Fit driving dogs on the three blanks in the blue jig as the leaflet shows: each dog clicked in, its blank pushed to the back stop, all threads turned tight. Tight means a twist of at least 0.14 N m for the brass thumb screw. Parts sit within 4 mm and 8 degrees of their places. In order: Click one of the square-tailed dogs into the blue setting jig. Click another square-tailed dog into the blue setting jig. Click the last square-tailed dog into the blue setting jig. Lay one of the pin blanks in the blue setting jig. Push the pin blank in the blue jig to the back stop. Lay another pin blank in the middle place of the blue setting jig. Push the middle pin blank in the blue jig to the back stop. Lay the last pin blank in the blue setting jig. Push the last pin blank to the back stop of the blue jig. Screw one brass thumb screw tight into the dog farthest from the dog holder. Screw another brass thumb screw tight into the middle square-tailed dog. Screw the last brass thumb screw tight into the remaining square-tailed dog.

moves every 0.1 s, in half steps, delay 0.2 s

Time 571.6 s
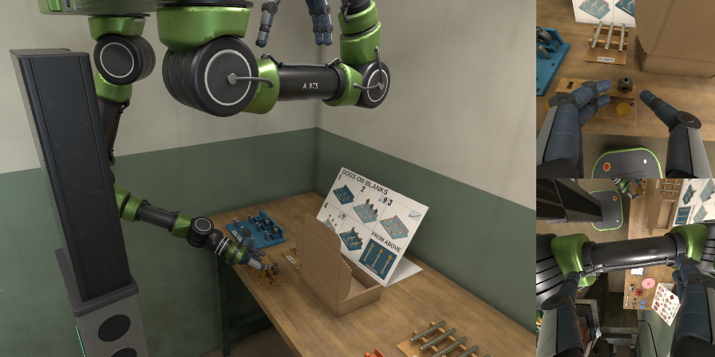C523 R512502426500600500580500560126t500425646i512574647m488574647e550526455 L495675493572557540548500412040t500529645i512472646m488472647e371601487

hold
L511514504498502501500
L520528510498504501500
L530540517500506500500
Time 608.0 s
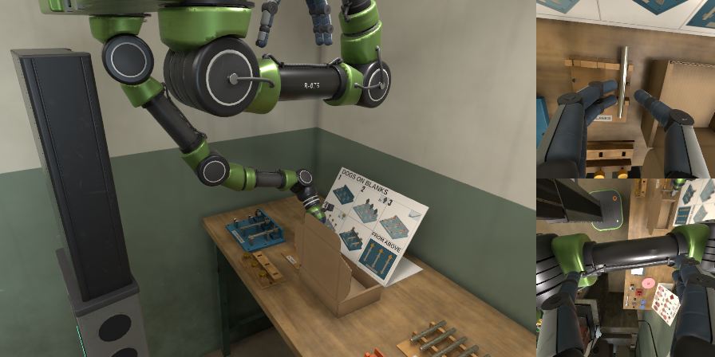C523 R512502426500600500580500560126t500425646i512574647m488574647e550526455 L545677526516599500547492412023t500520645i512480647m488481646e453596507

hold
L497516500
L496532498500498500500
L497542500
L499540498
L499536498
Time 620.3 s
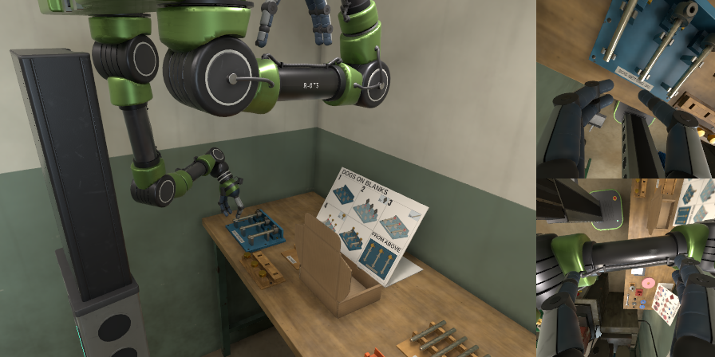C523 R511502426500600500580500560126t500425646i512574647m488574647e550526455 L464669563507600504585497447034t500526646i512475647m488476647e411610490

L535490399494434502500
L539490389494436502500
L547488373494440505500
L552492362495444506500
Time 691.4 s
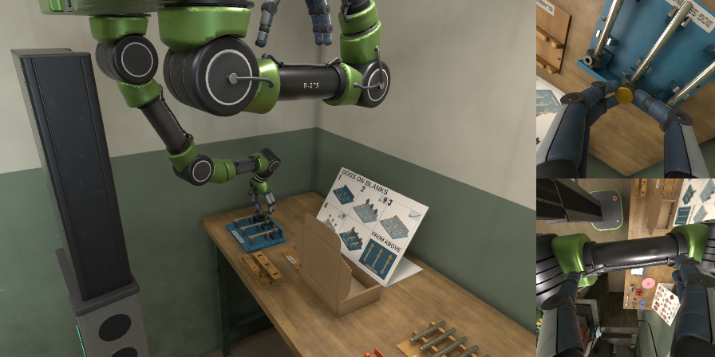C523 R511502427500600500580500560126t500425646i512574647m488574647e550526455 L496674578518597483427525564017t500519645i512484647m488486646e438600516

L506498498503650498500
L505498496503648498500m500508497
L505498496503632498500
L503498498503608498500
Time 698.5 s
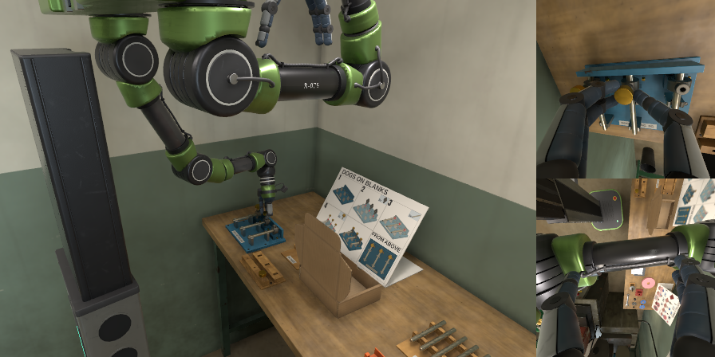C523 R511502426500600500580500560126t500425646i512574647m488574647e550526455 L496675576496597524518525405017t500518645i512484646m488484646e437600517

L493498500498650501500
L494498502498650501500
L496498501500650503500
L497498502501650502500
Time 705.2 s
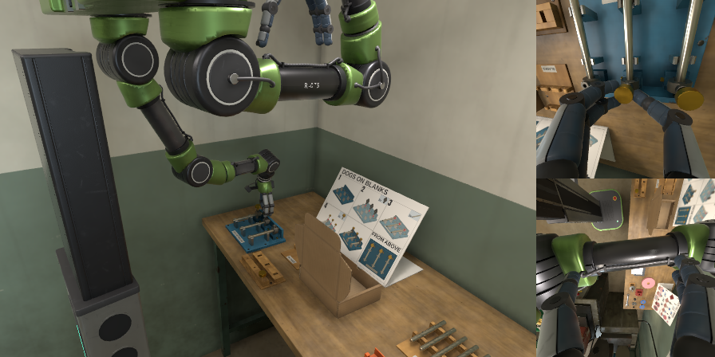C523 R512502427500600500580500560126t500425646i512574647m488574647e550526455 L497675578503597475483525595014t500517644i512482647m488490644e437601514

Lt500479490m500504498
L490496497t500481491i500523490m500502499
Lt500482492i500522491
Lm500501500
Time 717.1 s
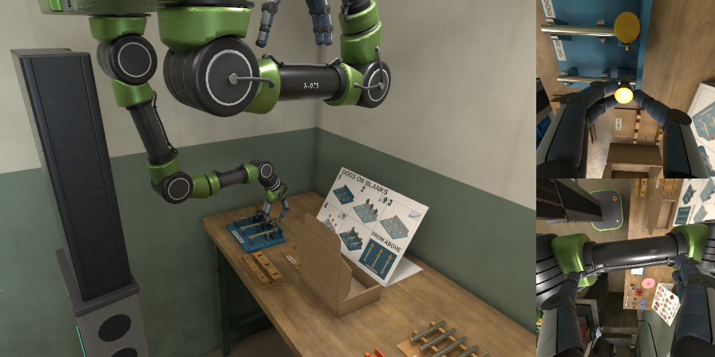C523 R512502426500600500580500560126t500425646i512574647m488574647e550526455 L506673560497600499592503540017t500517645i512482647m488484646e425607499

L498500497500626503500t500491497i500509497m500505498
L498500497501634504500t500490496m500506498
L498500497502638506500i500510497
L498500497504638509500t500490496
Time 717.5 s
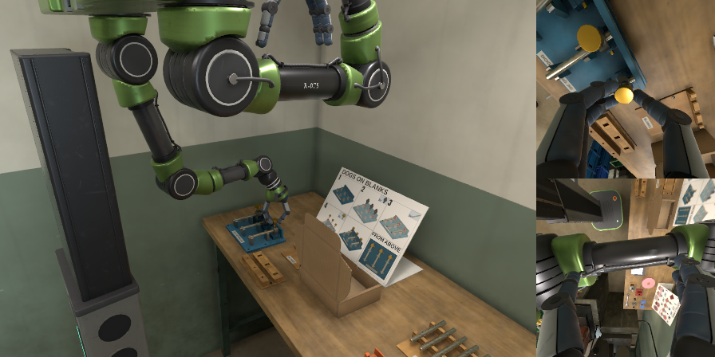C523 R511502426500600500580500560126t500425646i512574647m488574647e550526455 L506674560495600501598505480017t500517645i512482647m488484646e427606503

L498500497507638510500
L498500497512638509500
L496500495515638506500
L495500496516638505500
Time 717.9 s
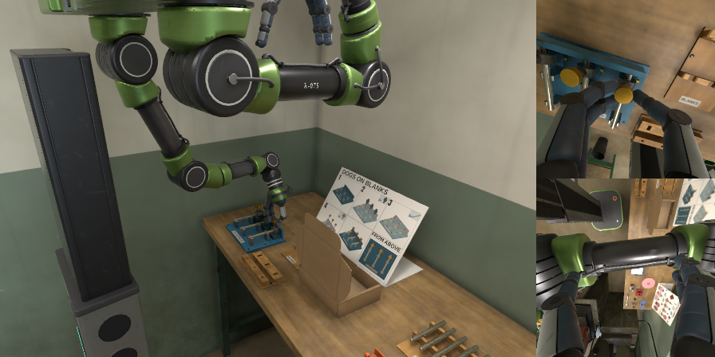C523 R511502426500600500580500560126t500425646i512574647m488574647e550526455 L505674560495599511546512412016t500517644i512482647m488484646e436602511

L494500499514636502500
L494502499513636500500
L494500502512636499500
L495500504509638498500
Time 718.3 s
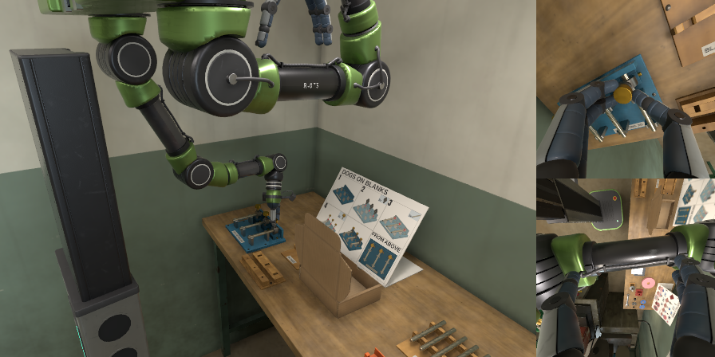C523 R511502426500600500580500560126t500425646i512574647m488574647e550526455 L505674560507598519471521406016t500516644i512482647m488483647e439601511

L496500505504638499500t500492498i500512495m500508497
L498500504503638500500
L501500504503638500500
L501500504503638500500
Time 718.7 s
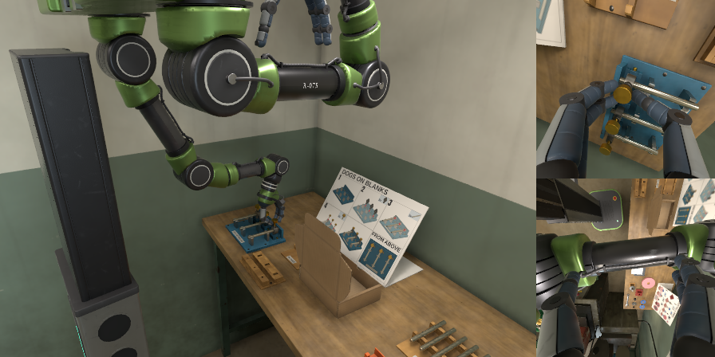C523 R511502426500600500580500560126t500425646i512574647m488574647e550526455 L504674560520597512419524446016t500516644i512482647m488483647e440601510

L501500504503638500500
L502500503504638499500
L504500502504640499500
L504500502503640498500
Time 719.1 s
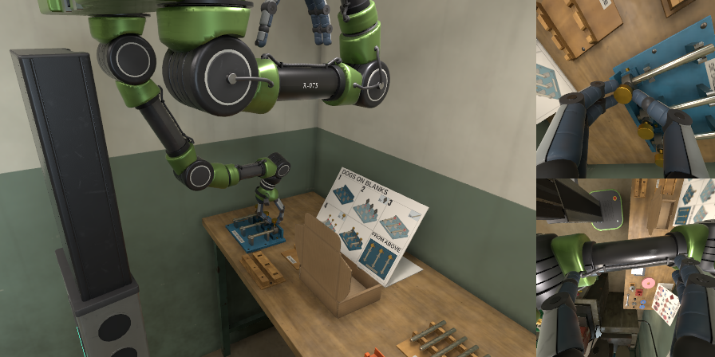C523 R511502426500600500580500560126t500425646i512574647m488574647e550526455 L504674561523597492407524528016t500516644i512482647m488484647e439602509

L504500499502638499500
L504500499502638499500
L506502498503638498500
L505502496503638498500
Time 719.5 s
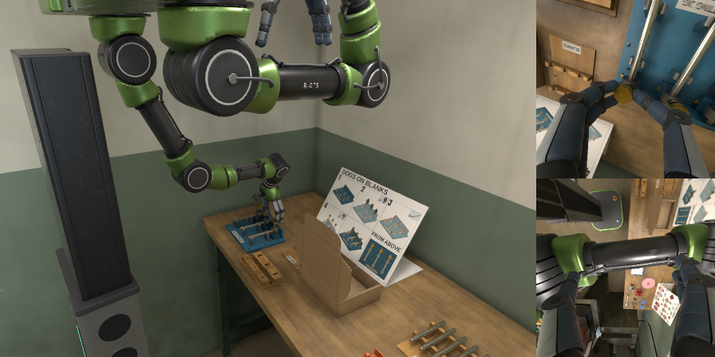C523 R511502426500600500580500560126t500425646i512574647m488574647e550526455 L505674562513597479447525581017t500517644i512482647m488484647e438602508

L504502495502638499500
L504502495502634499500
L504502495500620497500
L501502494500598497500
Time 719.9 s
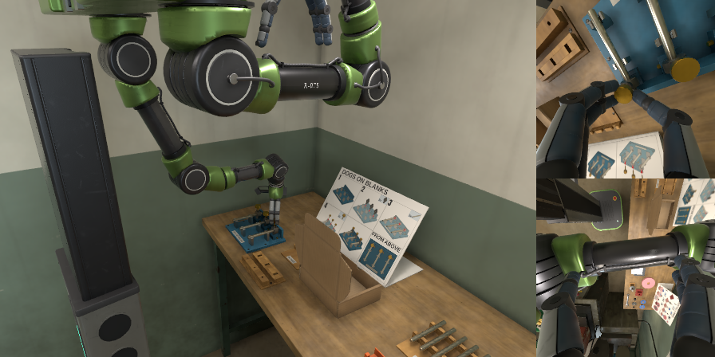C523 R511502426500600500580500560126t500425646i512574647m488574647e550526455 L506674561492597477529524593017t500517644i512482647m488484647e436603507

L499500496500564497500
hold
hold
hold
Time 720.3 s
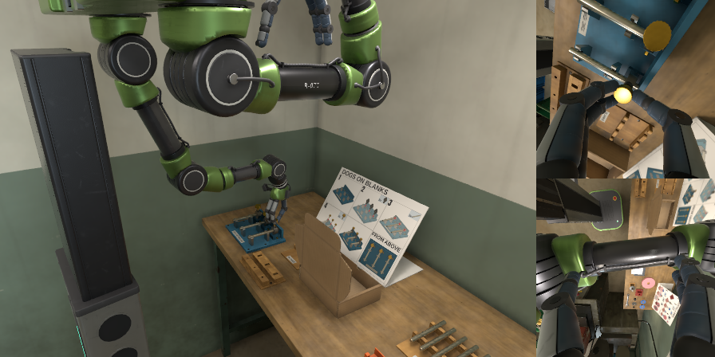C523 R511502426500600500580500560126t500425646i512574647m488574647e550526455 L506674561484597483566523571016t500517644i512482647m488484647e435604506

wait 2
Lt500496499i500505498m500504498
L496500498498494501500t500499500i500500501m500501500
L496500498498472501500t500502500i500499500m500498500
L494502499498442501500t500503500i500497500m500497500
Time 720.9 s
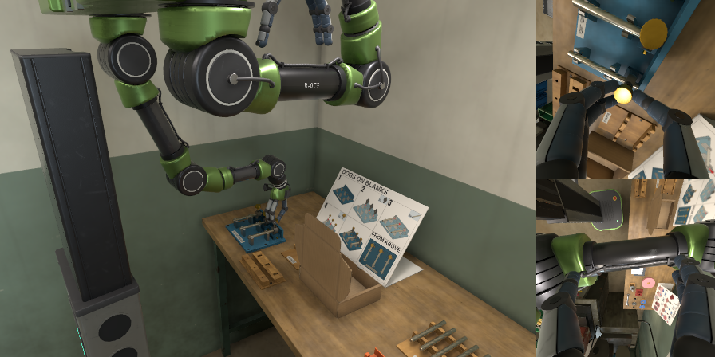C523 R512502426500600500580500560126t500425646i512574647m488574647e550526455 L506674561484597483567523571017t500517644i512482647m488484647e434604506

L493502500498406501500t500504500i500496499m500496500
L493500500500380500500
L493498500500364500500m500498500
L493496500503356500500
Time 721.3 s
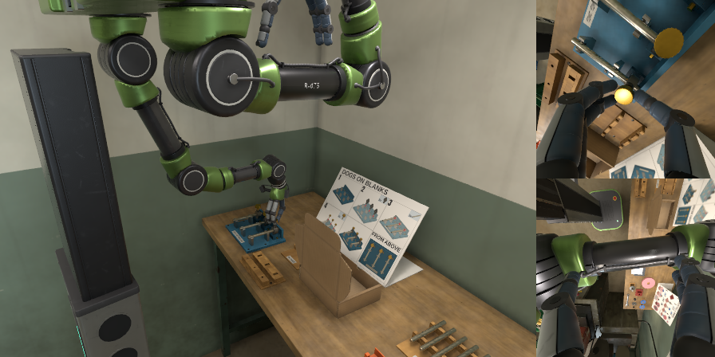C523 R512502426500600500580500560126t500425646i512574647m488574647e550526455 L506674561489597478545525586023t500521645i512480647m488481647e435604506

L493498500501354502500
L494498499501354502500
L494498499501354502500
L495498496501354502500m500498500
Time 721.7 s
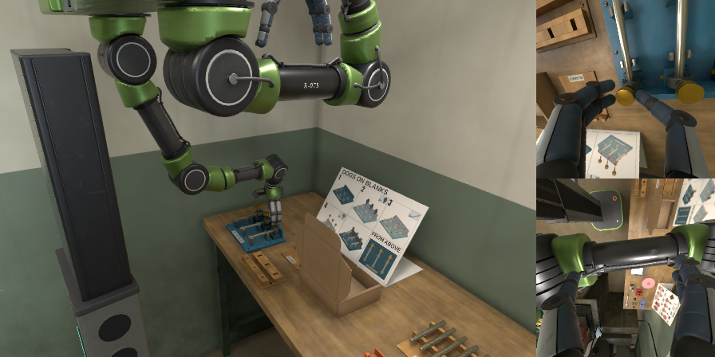C523 R511502426500600500580500560126t500425646i512574647m488574647e550526455 L505674561510597477461525588027t500522645i512477647m488479647e437603507

L494498495501354502500t500501501
L495498494500354503500
L498498494498354501500t500501501
L498498494498354501500t500501500
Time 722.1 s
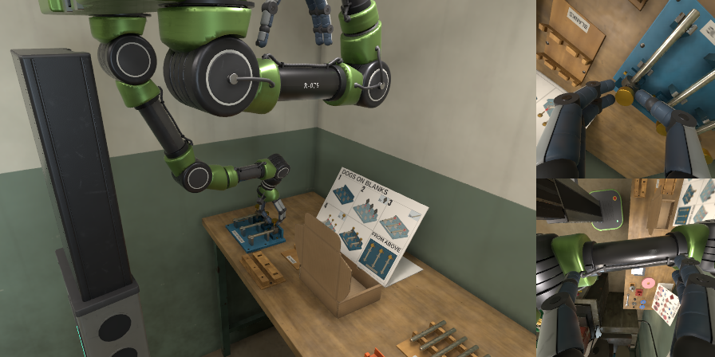C523 R512502426500600500580500560126t500425646i512574647m488574647e550526455 L505674560523597490411525539028t500522645i512477647m488478647e438602508

L498498494498354501500
L499498496498354501500
L501498494498354501500
L501498494498354501500
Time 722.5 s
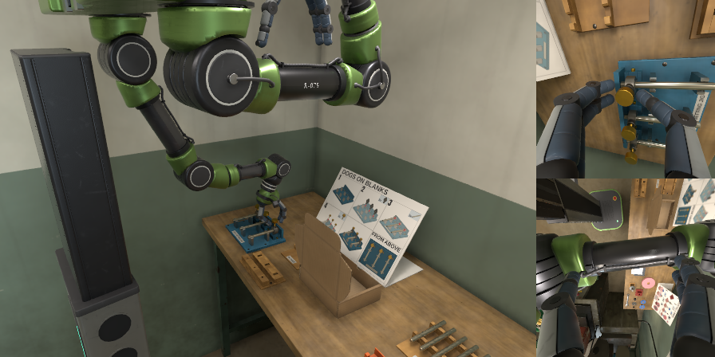C523 R511502426500600500580500560126t500425646i512574647m488574647e550526455 L505674560521597513416525451029t500524645i512477647m488477647e440601510

L501498494498354501500
L502498496497354500500
L503498498499352498500
L502498499499352498500
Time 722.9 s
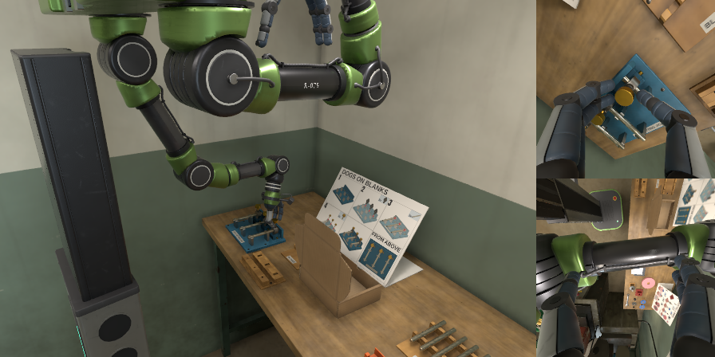C523 R511502426500600500580500560126t500425646i512574647m488574647e550526455 L506674560507597524470525408030t500524645i512477647m488477647e439602510

L502498499499352498500
L503498500499354498500
L503498500499354498500
L501500502499354498500
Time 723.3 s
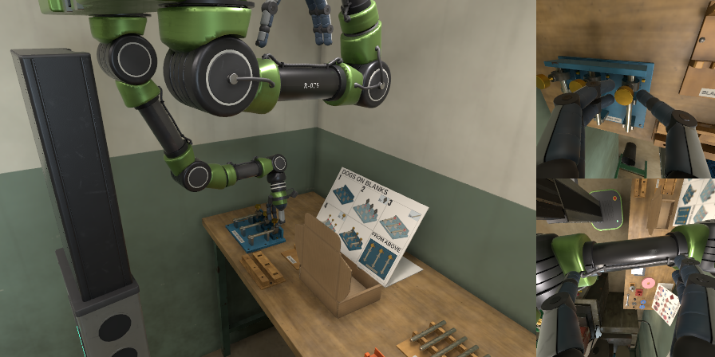C523 R511502426500600500580500560126t500425646i512574647m488574647e550526455 L506674560487597521550525417030t500524645i512477647m488477647e437602509

L501498504500354497500
L501498504502358499500
L501498504502374499500
L501498502502396499500
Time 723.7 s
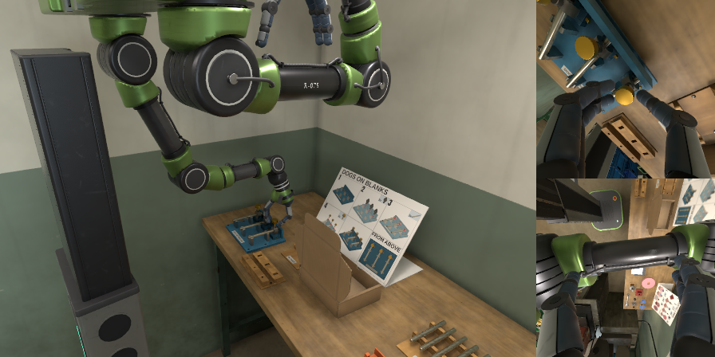C523 R511502426500600500580500560126t500425646i512574647m488574647e550526455 L506674561475597502597525492030t500524645i512477647m488477647e435604507

L500498500502432499500
hold
hold
L499498498502496499500
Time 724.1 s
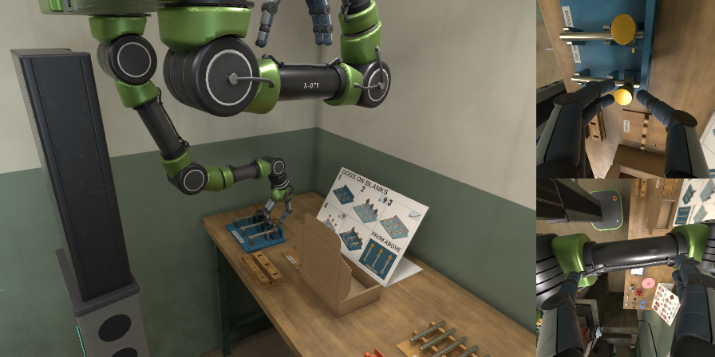C523 R511502426500600500580500560126t500425646i512574647m488574647e550526455 L506674561478597489586524544030t500524645i512477647m488477647e435604507

hold
hold
hold
Lt500496500i500505500m500506500
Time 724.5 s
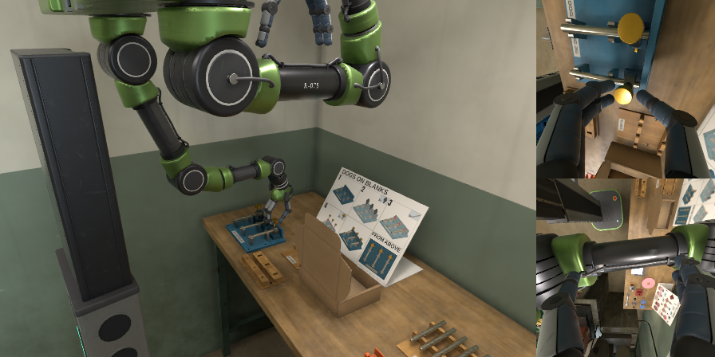C523 R511502426500600500580500560126t500425646i512574647m488574647e550526455 L506674561479597489585524547030t500524645i512477647m488477647e435604506

L499500498500502500500
Lt500496500i500505500m500506500
L499498498500504500500t500496500i500505500m500505500
L499498498500514500500t500496501i500501500m500501500
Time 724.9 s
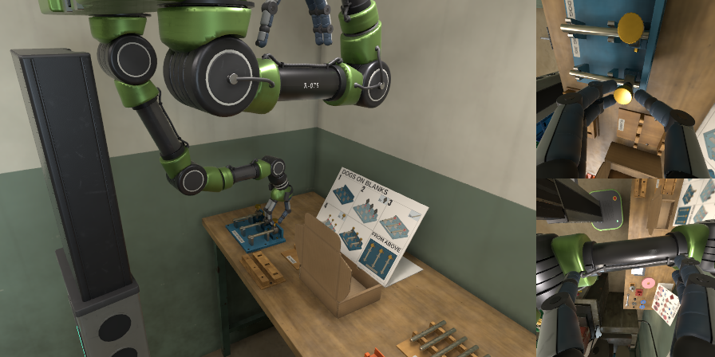C523 R511502426500600500580500560126t500425646i512574647m488574647e550526455 L506674561479597489585524547023t500521645i512481647m488481647e435604506

L499498498500530500500t500497499i500503499m500504499
L499500496500568500500t500492497i500507497m500508497
L498500494500606500500t500487494i500512495m500512495
L497498492500634500500t500487494
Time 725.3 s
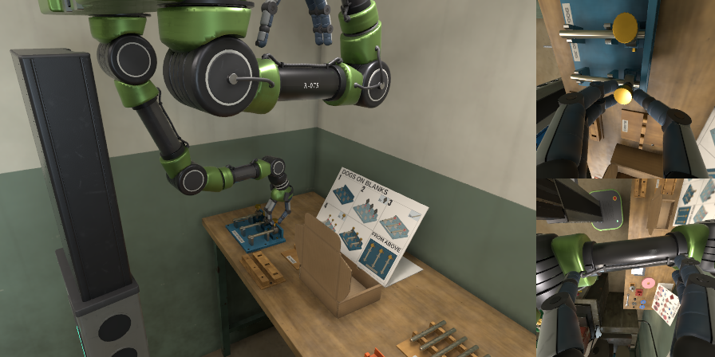C523 R511502426500600500580500560126t500425646i512574647m488574647e550526455 L506674561478597491590524537019t500518646i512482647m488483647e435604506

L497498492499646498500t500486494i500512496m500512496
L497496492499650498500i500511497
L497496492499650498500
L495496494499650498500
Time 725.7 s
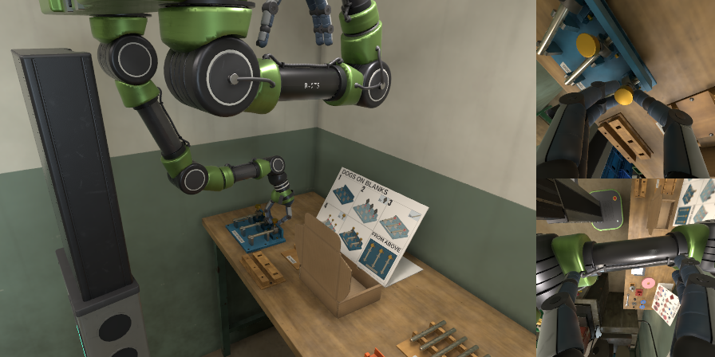C523 R512502426500600500580500560126t500425646i512574647m488574647e550526455 L506674560478597511587525457016t500518645i512484646m488485646e435603508

L495496494497650500500
L494498495497650500500
L493498498498650501500
L493496498498650501500
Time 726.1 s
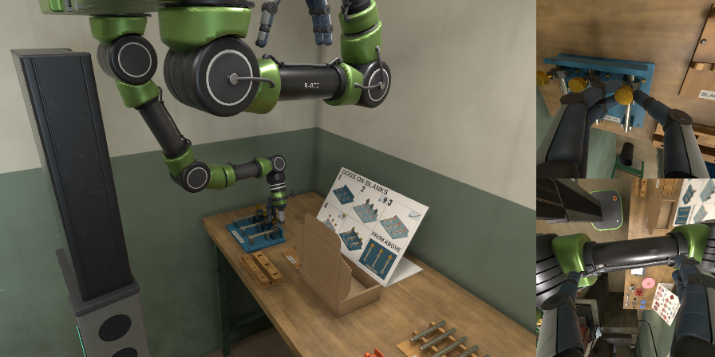C523 R511502426500600500580500560126t500425646i512574647m488574647e550526455 L505674560494597524524525406016t500518645i512484646m488485646e437602509

L494496499498648501500
L493496500498648501500
L494498502498650501500
L494498502500650503500
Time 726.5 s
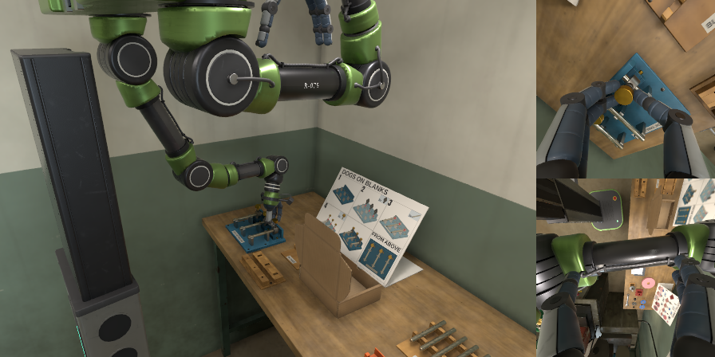C523 R511502426500600500580500560126t500425646i512574647m488574647e550526455 L505674560512597522453525415016t500518645i512484646m488485646e439602510

L497496502500650503500
L497496502501650502500
L498496504501650502500
L500498503501652502500
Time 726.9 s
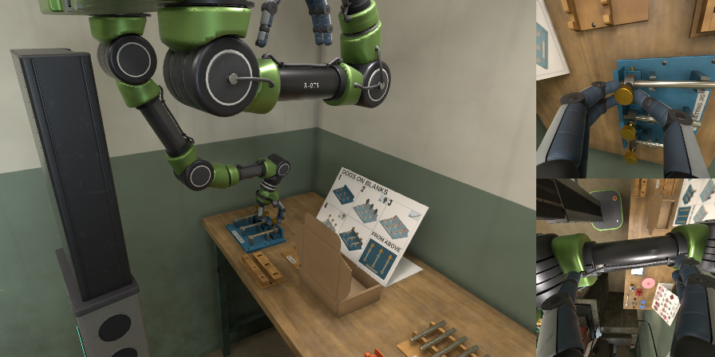C523 R511502426500600500580500560126t500425646i512574647m488574647e550526455 L505674561524597502404525490016t500518645i512484646m488485646e440602510

L501498504501652502500
L502498503503652500500
L502496503503650500500
L503496500502650499500
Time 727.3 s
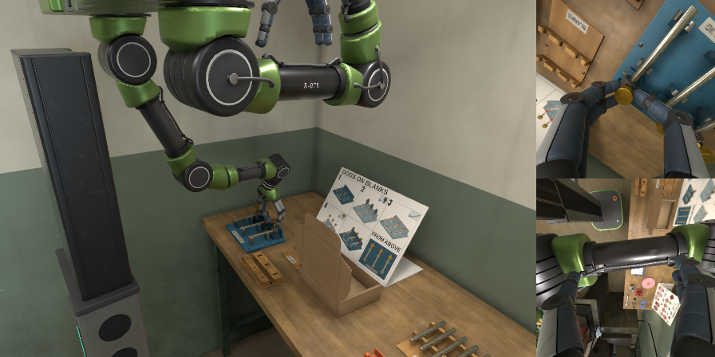C523 R511502426500600500580500560126t500425646i512574647m488574647e550526455 L505675561517597482430525567016t500518645i512484646m488485646e439602508

L504498499502650499500
L504498499502650496500
L505496496502648496500
L505496496502632496500
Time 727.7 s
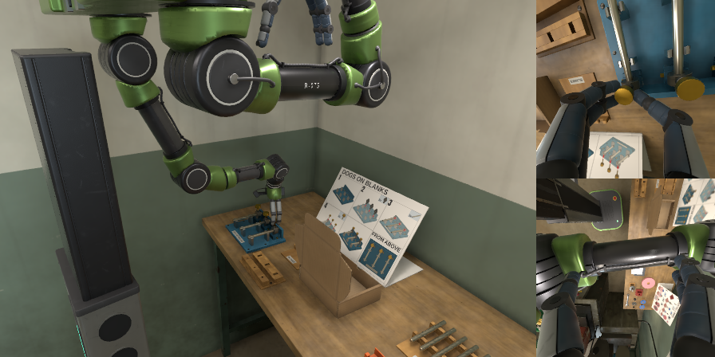C523 R512502426500600500580500560126t500425646i512574647m488574647e550526455 L505675561500597475494525597016t500518645i512484646m488485646e437603507

L503498498502608496500
L502498499502570496500
hold
hold
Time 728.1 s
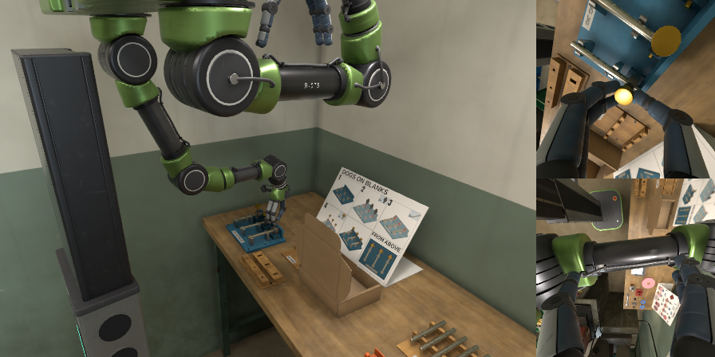C523 R512502426500600500580500560126t500425646i512574647m488574647e550526455 L506675561484597481560525576016t500518645i512484646m488485646e435604506

hold
hold
hold
Lt500493497i500505498m500505498
L500496500499494498500t500501500i500501500m500501500
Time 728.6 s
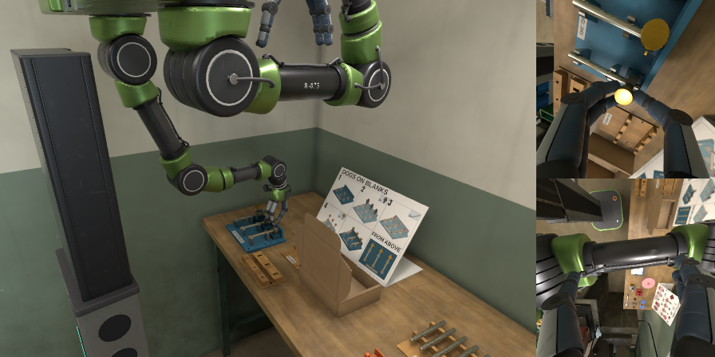C523 R512502426500600500580500560126t500425646i512574647m488574647e550526455 L506675561483597483567524570016t500518645i512484646m488485646e435604506

L498496501499470498500t500502500i500499500m500499500
L497498500499440498500t500503500i500497500m500498500
L496498501500404497500t500503500i500496500m500497500
L494498499502378499500t500503500m500497500
L493498500500362500500t500501500i500497500m500497500
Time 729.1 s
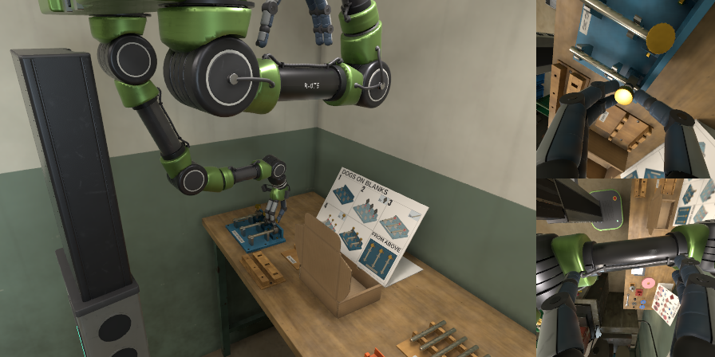C523 R511502426500600500580500560126t500425646i512574647m488574647e550526455 L506674561487597479552524582022t500521645i512482647m488482647e435604506

L493498500501356502500i500497500m500496500
L494500499501354502500t500500501
L493500498501354502500
L495498496501354502500
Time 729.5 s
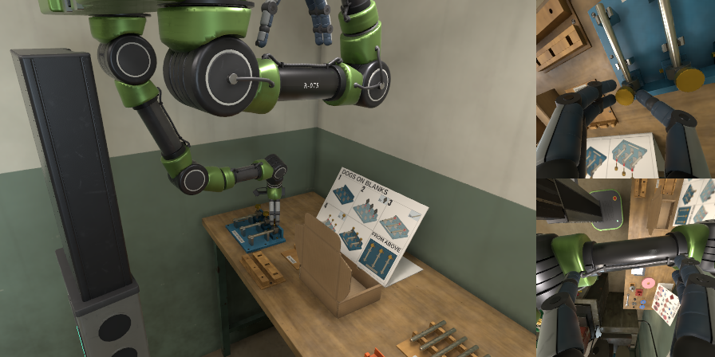C523 R511502426500600500580500560126t500425646i512574647m488574647e550526455 L505674561503597475490525596027t500523645i512479647m488479647e436603507

L495498496501354502500t500501500
L495498496501354502500
L495498494501354502500
L496498495498354501500
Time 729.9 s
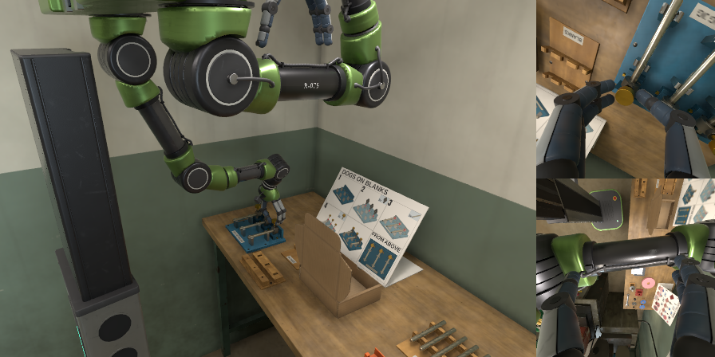C523 R511502426500600500580500560126t500425646i512574647m488574647e550526455 L505674561520597486421525556029t500523646i512477647m488477647e438602508

L498498494498354501500
L498498494498354501500
L498498494498354501500
L501498494498354501500
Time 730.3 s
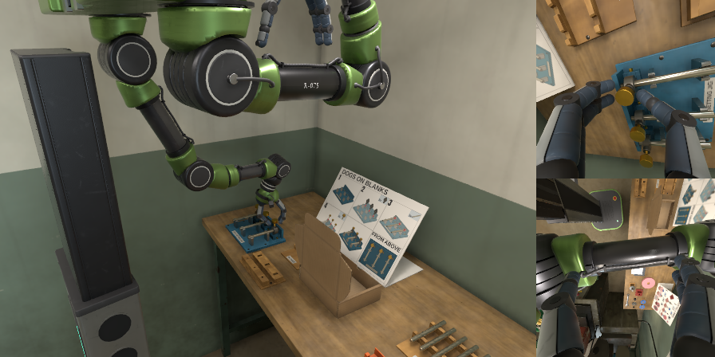C523 R511502426500600500580500560126t500425646i512574647m488574647e550526455 L505674560524597506405525479030t500524646i512477647m488477647e440602510

L501498494498354501500
L502498496497354500500
L502498496497354500500
L502498496499354498500
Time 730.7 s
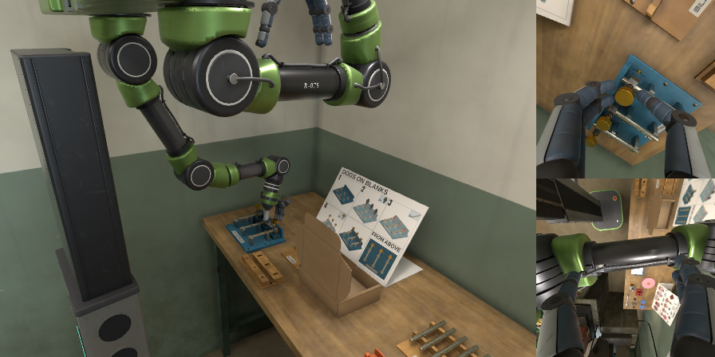C523 R511502426500600500580500560126t500425646i512574647m488574647e550526455 L505674560509597523461525411030t500524646i512477647m488477647e439601510

L503498498499354498500
L502498499499354498500
L503498500499354498500
L501498502499354498500
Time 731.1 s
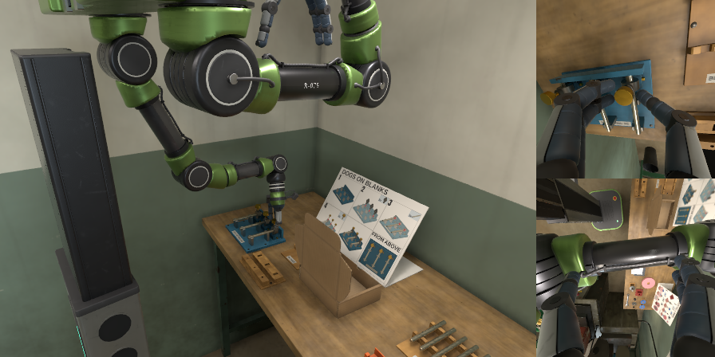C523 R511502426500600500580500560126t500425646i512574647m488574647e550526455 L506674560490597522540525412030t500524646i512477647m488477647e437602509

L501500502499354498500
L501498504500354497500
L501498504502356499500
L501498504502372499500
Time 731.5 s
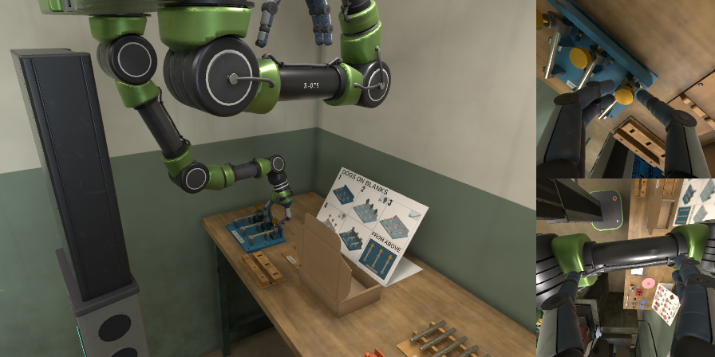C523 R511502426500600500580500560126t500425646i512574647m488574647e550526455 L506674560476597507593525471030t500524646i512477647m488477647e435603508

L501498502502396499500
L500498500500432497500
hold
hold
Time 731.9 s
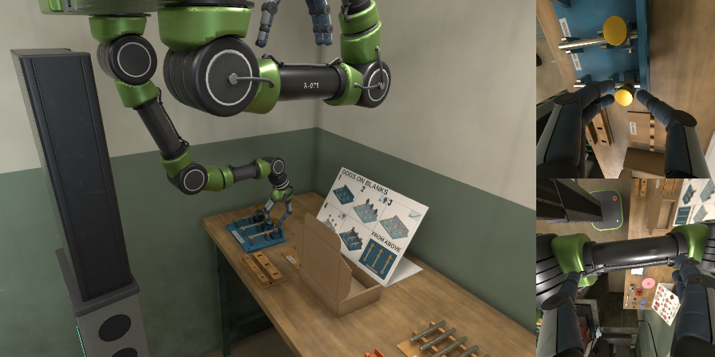C523 R511502426500600500580500560126t500425646i512574647m488574647e550526455 L506674561477597491591525533030t500524646i512477647m488477647e435604507

hold
hold
hold
Lt500495500i500505500m500506500
